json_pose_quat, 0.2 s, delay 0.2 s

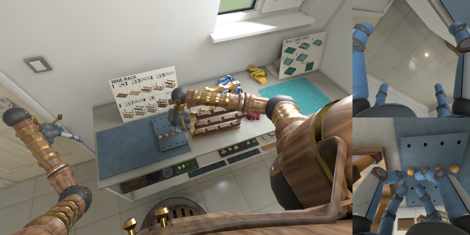R 572 -189 94, -1 0 -100, 74 67 -1, 31, tips 0 -25 179, 25 0 178, 0 25 179, -25 0 179. L 638 480 125, 0 0 -100, 0 -100 0, 195, tips 0 110 179, 110 0 179, 0 -110 179, -110 0 179. Base. Head -18 56. Camera 105 -22 942, 53 -17 -83, -30 -95 0
{"right": {"position": [0.572, -0.189, 0.094], "rotation": [0.003, -0.406, -0.914, 0.003], "gripper": 0.031, "thumb": [0.000, -0.025, 0.179], "index": [0.025, 0.000, 0.178], "middle": [0.000, 0.025, 0.179], "ring": [-0.025, 0.000, 0.179]}, "left": {"position": [0.638, 0.480, 0.125], "rotation": [0.000, -1.000, 0.000, 0.001], "gripper": 0.195, "thumb": [0.000, 0.110, 0.179], "index": [0.110, 0.000, 0.179], "middle": [0.000, -0.110, 0.179], "ring": [-0.110, 0.000, 0.179]}, "base": [0.000, 0.000, 0.000], "head": [-0.307, 0.979]}

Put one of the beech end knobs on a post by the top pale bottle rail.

{"right": {"position": [0.572, -0.189, 0.082], "rotation": [0.000, -0.407, -0.914, 0.000], "index": [0.025, 0.000, 0.179]}}
